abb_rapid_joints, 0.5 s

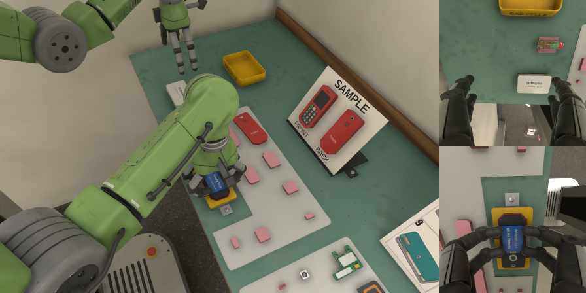R joints -33 -30 58 68 141 117 -6, 360 -16 20, 0 0 -100, -100 -1 0, 28, tips 18 -22 131, 18 22 131, -18 22 131, -18 -22 131. L joints 26 -21 60 69 53 -139 117, 418 365 105, 0 0 -100, 0 -100 0, 126, tips 18 74 147, 18 -74 147, -18 -74 147, -18 74 147. Torso joints 774. Base. Camera 234 -349 605, 24 57 -79, 91 -41 -1
T_ROB_R: MoveAbsJ [-32.9,-30.2,57.6,67.8,141.1,116.6,-6.5], vmax, fine, tool0;
T_ROB_R: g_MoveTo 27.7;
T_ROB_R: Set_thumb [18.4,-22.0,130.9];
T_ROB_R: Set_index [18.4,21.7,130.8];
T_ROB_R: Set_middle [-18.4,21.6,131.0];
T_ROB_R: Set_ring [-18.4,-21.6,131.0];
T_ROB_L: MoveAbsJ [26.3,-20.8,60.4,68.9,53.4,-139.2,117.1], vmax, fine, tool0;
T_ROB_L: g_MoveTo 126.1;
T_ROB_L: Set_thumb [18.4,74.0,146.6];
T_ROB_L: Set_index [18.4,-74.1,146.5];
T_ROB_L: Set_middle [-18.4,-74.1,146.5];
T_ROB_L: Set_ring [-18.4,74.1,146.5];
Set_torso [774.4];
Set_base [0.0,0.0,0.0];

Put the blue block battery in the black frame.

T_ROB_R: g_MoveTo 34.4;
T_ROB_R: Set_thumb [18.4,-24.5,131.0];
T_ROB_R: Set_index [18.4,25.7,130.8];
T_ROB_R: Set_middle [-18.4,25.6,130.8];
T_ROB_R: Set_ring [-18.4,-25.7,130.9];
Set_base [-0.1,-0.1,0.0];
